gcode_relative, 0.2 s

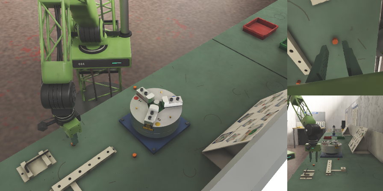R 800 -23 34, 0 0 -100, -79 -61 0, 32. Base. Camera 1359 181 838, -69 7 -72, 8 100 2

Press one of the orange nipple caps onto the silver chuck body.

G91 G1 X1.1 Y-0.7 Z-10.4 A-0.1 B0.4 C0.0 S28.2
